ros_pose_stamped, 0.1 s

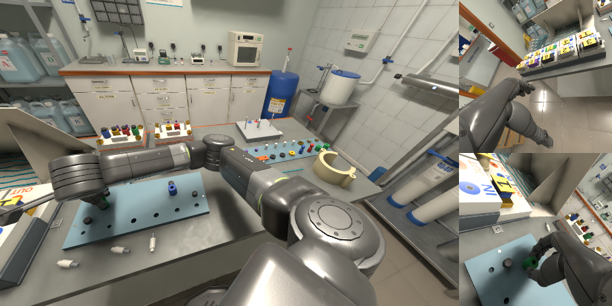R 517 -12 48, 4 -1 -100, 100 0 4, 19, tips 15 29 124, 23 63 125, 7 63 126, -10 40 63, -21 40 56. L 261 523 329, 0 0 -100, -100 0 0, 96, tips 15 12 123, 21 -106 124, 4 -106 125, -13 -107 122, -28 -104 102. Base. Head -48 38. Camera 100 -62 473, 46 -59 -66, -74 -67 8
right_pose: {position: {x: 0.5173, y: -0.0121, z: 0.0476}, orientation: {x: 0.708, y: 0.706, z: 0.011, w: 0.015}}
right_gripper: {position: 0.0189}
right_thumb: {thumb_x: 0.0154, thumb_y: 0.0293, thumb_z: 0.1239}
right_index: {index_x: 0.0233, index_y: 0.0632, index_z: 0.1250}
right_middle: {middle_x: 0.0068, middle_y: 0.0632, middle_z: 0.1255}
right_ring: {ring_x: -0.0099, ring_y: 0.0401, ring_z: 0.0626}
right_little: {little_x: -0.0208, little_y: 0.0396, little_z: 0.0562}
left_pose: {position: {x: 0.2606, y: 0.5233, z: 0.3290}, orientation: {x: 0.708, y: -0.707, z: -0.001, w: 0.002}}
left_gripper: {position: 0.0960}
left_thumb: {thumb_x: 0.0151, thumb_y: 0.0120, thumb_z: 0.1231}
left_index: {index_x: 0.0211, index_y: -0.1057, index_z: 0.1242}
left_middle: {middle_x: 0.0040, middle_y: -0.1062, middle_z: 0.1253}
left_ring: {ring_x: -0.0125, ring_y: -0.1069, ring_z: 0.1215}
left_little: {little_x: -0.0281, little_y: -0.1044, little_z: 0.1022}
base: {forward: 0.0000, left: 0.0000, turn_left: 0.000}
head: {pan: -0.841, tilt: 0.655}

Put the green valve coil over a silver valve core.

right_pose: {position: {x: 0.5193, y: -0.0152, z: 0.0769}, orientation: {x: 0.708, y: 0.706, z: 0.011, w: 0.015}}
right_gripper: {position: 0.0040}
right_thumb: {thumb_x: 0.0157, thumb_y: 0.0375, thumb_z: 0.1222}
right_index: {index_x: 0.0227, index_y: 0.0606, index_z: 0.1243}
right_middle: {middle_x: 0.0058, middle_y: 0.0581, middle_z: 0.1234}
right_ring: {ring_x: -0.0099, ring_y: 0.0402, ring_z: 0.0599}
right_little: {little_x: -0.0203, little_y: 0.0393, little_z: 0.0540}
left_pose: {position: {x: 0.2611, y: 0.5232, z: 0.3290}, orientation: {x: 0.708, y: -0.707, z: -0.001, w: 0.002}}
